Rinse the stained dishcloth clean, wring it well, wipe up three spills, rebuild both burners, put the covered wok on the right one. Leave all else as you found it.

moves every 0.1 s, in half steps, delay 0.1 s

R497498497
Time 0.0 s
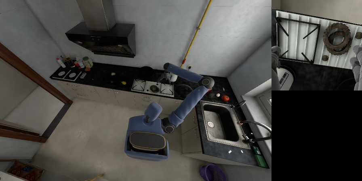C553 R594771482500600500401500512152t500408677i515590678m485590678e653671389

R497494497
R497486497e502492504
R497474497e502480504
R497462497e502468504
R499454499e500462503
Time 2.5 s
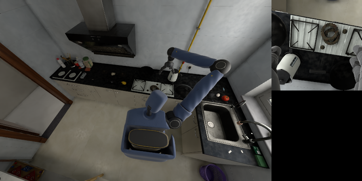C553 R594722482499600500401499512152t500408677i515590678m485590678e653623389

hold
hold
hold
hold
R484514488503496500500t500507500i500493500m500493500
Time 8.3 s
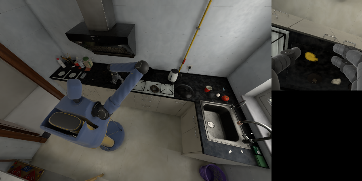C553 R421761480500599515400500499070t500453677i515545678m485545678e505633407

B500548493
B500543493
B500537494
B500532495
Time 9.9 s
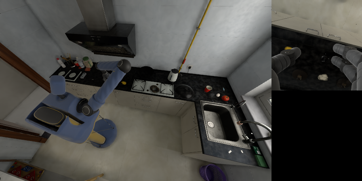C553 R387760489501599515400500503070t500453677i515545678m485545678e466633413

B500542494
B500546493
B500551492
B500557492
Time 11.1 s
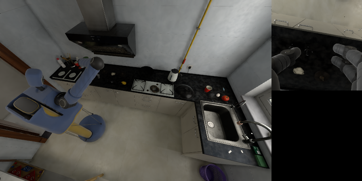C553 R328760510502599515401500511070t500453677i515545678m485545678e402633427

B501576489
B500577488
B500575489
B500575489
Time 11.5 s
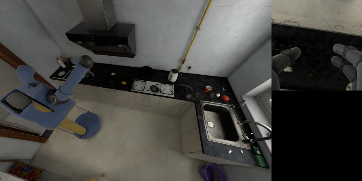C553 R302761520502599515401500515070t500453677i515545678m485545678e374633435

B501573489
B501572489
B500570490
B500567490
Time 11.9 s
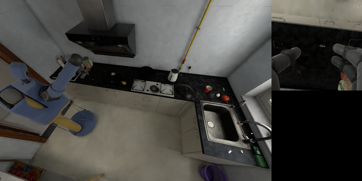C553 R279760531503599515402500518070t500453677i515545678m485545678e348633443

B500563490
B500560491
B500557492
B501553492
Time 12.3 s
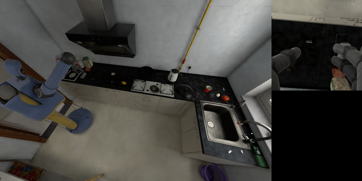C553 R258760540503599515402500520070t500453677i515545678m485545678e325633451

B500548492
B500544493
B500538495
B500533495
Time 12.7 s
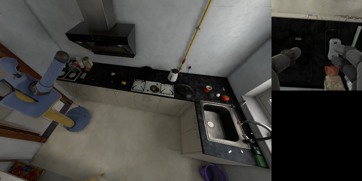C553 R243760548504599514403500523070t500453677i515545678m485545678e307633458

B500527496
B500522497
B500516498
B500510498
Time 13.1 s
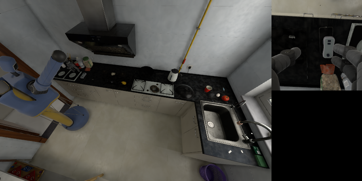C553 R235760553504599514403500524070t500453677i515545678m485545678e297633462

B500505499
hold
hold
hold
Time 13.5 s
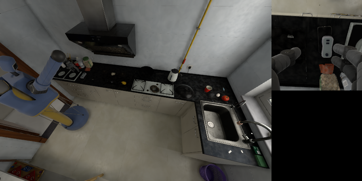C553 R234760553504599514403500524070t500453677i515545678m485545678e294633463

hold
R478498517504500498500t500497500i500504500m500504500
R461498538507500498500t500488500i500512500m500512500
R445500558511500497500t500480500i500520500m500520500e472494559
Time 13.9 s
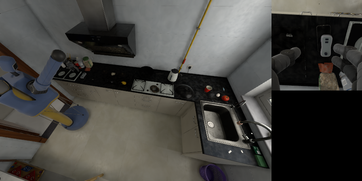C553 R232761556504599516403500524073t500451677i515547678m485547678e294633465

R434500569514500497500e462490569
R427498574515498495500e458494576
R427498574517498497500t500497500e456498574
R428500572517500497500e455500573
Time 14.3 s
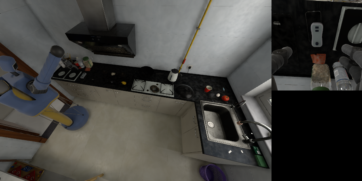C553 R218761571507597525403501523109t500433677i515565678m485565678e285630480

R429500574517500497500e451500572
R427500574517498497500e448502572
R425500575517498497500e445504572
R428500575517500497500e443506568
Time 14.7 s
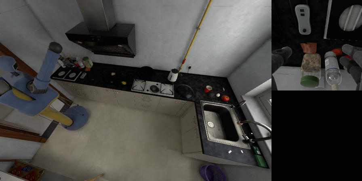C553 R204762587509593535403501523110t500433677i515565678m485565678e272629496

R428500575517500497500e441508568
R429500574517498497500e441510565
R432498571517498497500e442510561
R443498556514500497500e451510548
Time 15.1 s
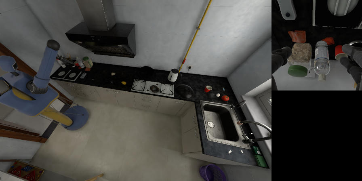C553 R189762603511588545403500523110t500433677i515565678m485565678e258630511

R457498542511500497500e464510535
R476498522e483508517
Re500506506
hold
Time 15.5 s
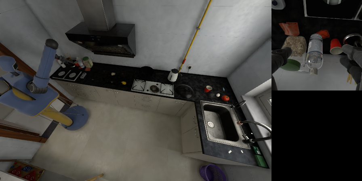C553 R182762611512586550403501523110t500433677i515565678m485565678e249631519

hold
R503496528496500502500t500507500i500495500m500495500
R510492556492500503500t500515500i500488500m500488500e506518514
R519490584486500503500t500513500i500487500m500487500e499524524
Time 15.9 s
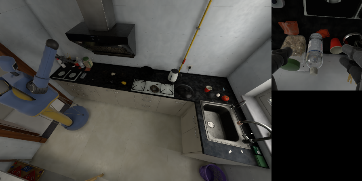C553 R183762614512586549403500523104t500437677i515563678m485563678e249632519

R523486600483500503500t500507500i500488500m500488500e488528533
R525486607482500505500t500502500i500488500m500488500e478534540
R523486606482500505500t500502500i500490500m500490500e470534546
R523484606482500505500t500505500i500495500m500495500e457536553
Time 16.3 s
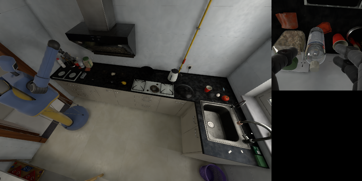C553 R188760635509593537403500523079t500446677i515547678m485547678e247637525

R523484603483500503500t500500499i500499500m500499500e446538556
R519488584486500503500t500507499i500495499m500495499e446536551
R511490561492500503500t500503500i500498500m500498500
R505492532497500500500t500505500
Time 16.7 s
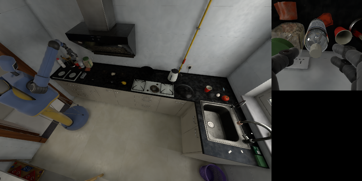C553 R193758655505597524403500522069t500451676i515542677m485542677e236643536

Rt500504500i500497500m500497500
Rt500513498i500491499m500491499
Rt500502500i500499500m500499500
R500502500i500504501m500504501
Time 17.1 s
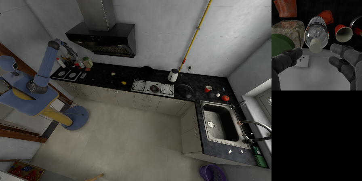C553 R193757657506597524403500522055t500460675i515537677m485537677e233645538

R500516506
R499530510
R497538511i500501500m500501500
R497540509
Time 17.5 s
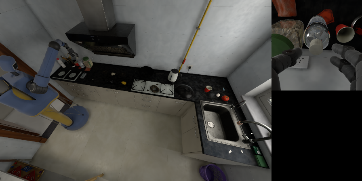C553 R194762659506597524403500522064t500456676i515542678m485542678e233647540

R497534503
R499528499
R497514497
R497504497
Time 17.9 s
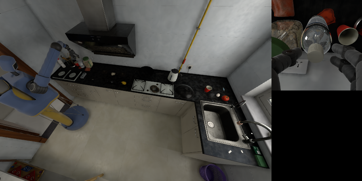C553 R194769660506597524403500522064t500456676i515542678m485542678e234652542

hold
hold
Rt500504501i500496500m500496500
Ri500495500m500495500
Rt500505500i500495500m500495500
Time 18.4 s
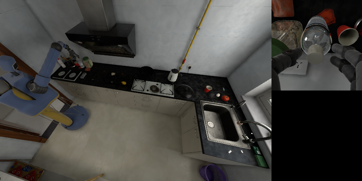C553 R194769660506597524403500522063t500457676i515542678m485542678e234653542

Rt500506500i500495500m500495500
Rt500506500i500494500m500494500
Rt500505500i500494500m500494500
Rt500506500i500494500m500494500
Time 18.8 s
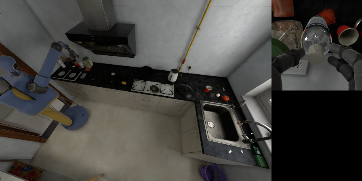C553 R194769660506597524403500522049t500464677i515536678m485536678e234653542

Rt500506500i500494500m500494500
Rt500506500i500494500m500494500
Rt500501500i500494500m500494500
Ri500494500m500494500
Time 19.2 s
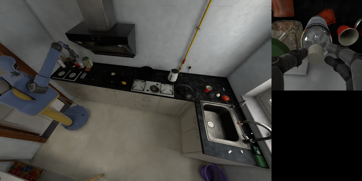C553 R194769660506597524403500522036t500470677i515528678m485528678e234653542

Ri500494500m500494500
Ri500494500m500494500
R497498500i500494500m500494500
Ri500499500m500494500
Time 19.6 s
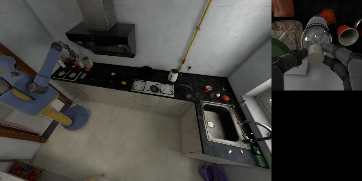C553 R194769660506597524403500522030t500469677i515522679m485521678e234653542

Rm500494499
Rt500505499i500495499m500497499
Rt500508498i500493498m500496498
hold
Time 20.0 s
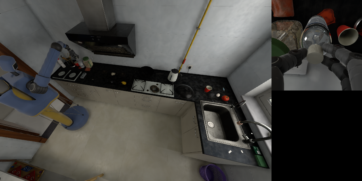C553 R194769660505597524402500522028t500469677i515521679m485517679e234653542

Rt500508498m500495498
Rt500509497i500492497
Rm500494498
Rt500510497i500491497
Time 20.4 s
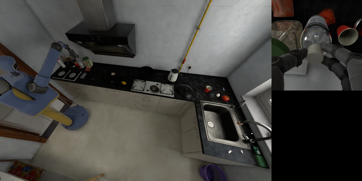C553 R194769660505597524403500522026t500470677i515521679m485517678e234653542

hold
Rt500511497i500490497m500492497
Rt500512497i500489497
Rt500513496m500491497
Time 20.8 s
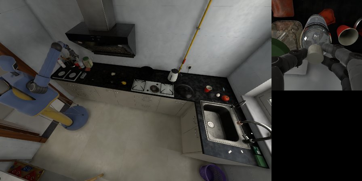C553 R194769660505597524403500522026t500470677i515520678m485517678e234653542

hold
Rt500514495i500488496m500490496
hold
Rt500516495i500486495m500489495
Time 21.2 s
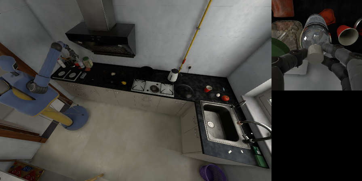C553 R194769660505597524403500522025t500471677i515520678m485517678e234653542

hold
Rt500517495i500485495m500487495
R497494500
R497484500t500518494i500484495m500486495e489494500
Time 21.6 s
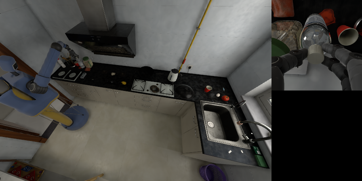C553 R194769660505597524403500522025t500471676i515520678m485517678e234653542

R497476509
R501474525t500519493i500484494m500484493
R502478538
R505482544t500521492i500483493m500483493
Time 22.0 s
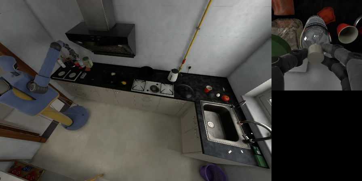C553 R194767662505597524402500522024t500472676i515519679m485517678e232652543

R507484548
R507488551
R505490549
R504492545e461548535
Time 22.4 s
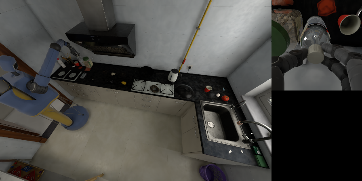C553 R196765673505597524403500522024t500472676i515519679m485517678e225656548

R505494538e470550532
R505502524e476540525
R502506510e482526519
R499510501e492522511
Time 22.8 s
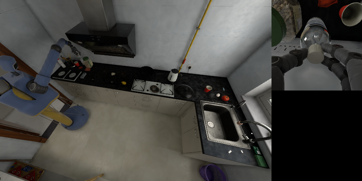C553 R198766682505597524403500522024t500472676i515519679m485517678e219664553

R500506497e496518510
R498500496e495514509
Re494510506
hold
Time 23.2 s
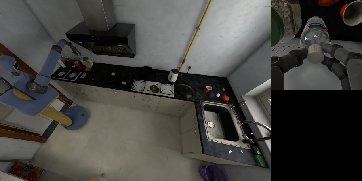C553 R198769682505597524403500522024t500471676i515519678m485517678e219666554

hold
R500502497t500512497i500491497m500491497
Rt500501500i500499500m500499500
Rt500499500i500501500m500501500
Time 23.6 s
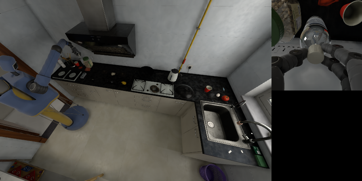C553 R198769682506597524403500522024t500471676i515519678m485517678e219666554

R496500499t500498500i500503500m500503500
R496500499t500497500i500504500m500504500
Rt500494500i500510500m500511500
Rt500484500i500518500m500520500
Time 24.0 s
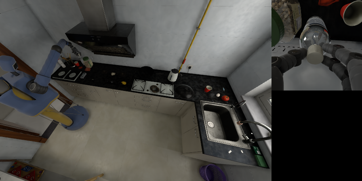C553 R198769682506597524403500522031t500468677i515522679m485520678e219666554

Rt500484499
Rt500486499
Rt500499499
Rt500506500
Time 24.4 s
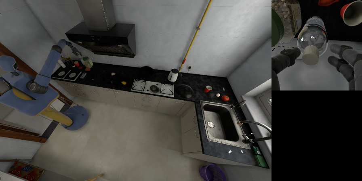C553 R198769682506597524402500522065t500451676i515538679m485538678e219666554

Rt500509500
hold
hold
Rt500502500
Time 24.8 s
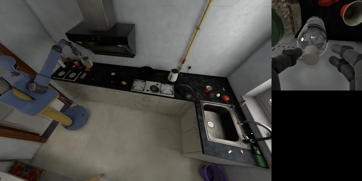C553 R198769682506597524403500522060t500457676i515540679m485540678e219666554

hold
hold
R498496496
hold
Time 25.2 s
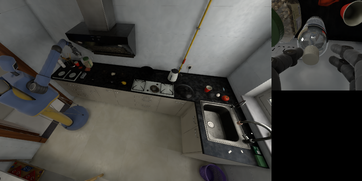C553 R198769682506597524403500522058t500459676i515540679m485540678e219666554

hold
hold
R494490475t500494500i500506499m500506499
R492484448e532470481
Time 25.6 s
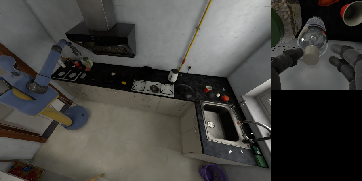C553 R198769682506597524403500522058t500459676i515540679m485540678e220666554

R506486428497500500500m500505500e552464469
R524494417494500503500i500502500e566472466
R548508418492500503500
R566518425489500503500
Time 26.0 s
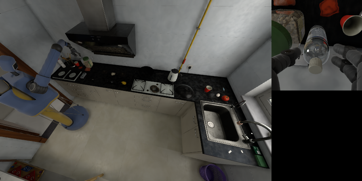C553 R199767668506597523403500522069t500454676i515545678m485545678e231658546

R575516428486500503500
R576510426486500503500e564494465
R573508426489500503500e560490463
R572514428487500502500
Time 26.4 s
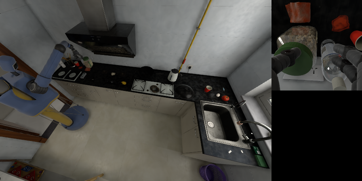C553 R214771653504599516402500522070t500453676i515545678m485546678e247655538

R564538436486500503500
R551564449486502503500
R537586464487502502500
R526590475487500502500e510554521
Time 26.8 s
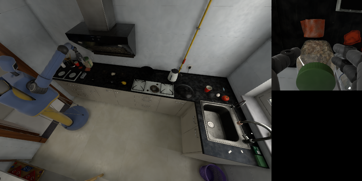C553 R228779639501600507403500522070t500453676i515545678m485546678e259657532

R515576484490500502500
R508552489494500500500
R503526491
hold
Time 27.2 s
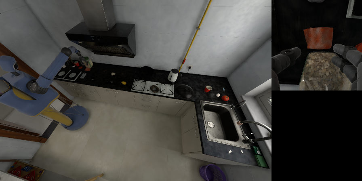C553 R233795635500600500403500523070t500453676i515545678m485546678e261666535

hold
hold
hold
hold
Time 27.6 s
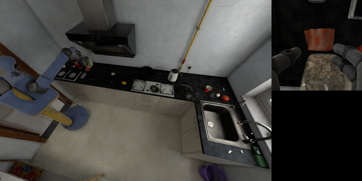C553 R233796635500600500403500523070t500453676i515545678m485546678e262667535

R497498500
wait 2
R493522499
R487550499
R483576498
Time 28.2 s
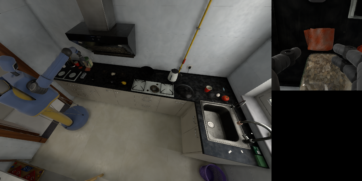C553 R233798635500600500403500523070t500453676i515545678m485546678e262668536

R483584498e495554526
R489582497
R493568499500500500500
R496556499
